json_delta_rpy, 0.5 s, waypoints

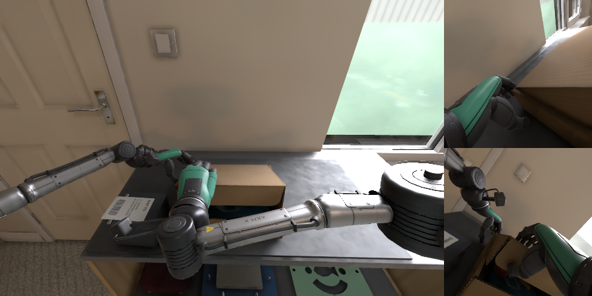R 496 96 953, 60 2 -80, 80 3 60, 55, tips 16 12 124, 21 82 125, 4 82 125, -13 83 122, -28 85 109. L 644 166 865, 5 -38 -92, -85 47 -24, 61, tips 15 -9 125, 21 -85 125, 4 -84 126, -12 -84 122, -27 -87 109. Base. Camera 155 6 1301, 83 6 -55, 6 -100 -1

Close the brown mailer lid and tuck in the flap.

{"right": {"position": {"x": -5.6, "y": -0.6, "z": -20.2}, "rotation": {"roll": -0.2, "pitch": 5.3, "yaw": -0.2}, "grip": 0.44, "thumb": {"thumb_x": 0.6, "thumb_y": 3.9, "thumb_z": -0.2}, "index": {"index_x": 0.0, "index_y": 0.1, "index_z": -0.4}, "middle": {"middle_x": 0.0, "middle_y": -0.5, "middle_z": -0.2}, "little": {"little_x": 0.2, "little_y": -0.6, "little_z": -0.3}}, "left": {"position": {"x": -1.4, "y": -0.1, "z": 0.0}, "rotation": {"roll": 0.0, "pitch": 0.2, "yaw": 0.0}, "grip": 0.59, "thumb": {"thumb_x": 0.0, "thumb_y": 0.5, "thumb_z": -0.1}, "index": {"index_x": 1.0, "index_y": 7.0, "index_z": 0.0}, "middle": {"middle_x": 0.0, "middle_y": -0.1, "middle_z": 0.0}, "little": {"little_x": 0.1, "little_y": 0.9, "little_z": 0.1}}, "base": {"forward": -0.1, "left": -0.1, "turn_left": 0.0}}
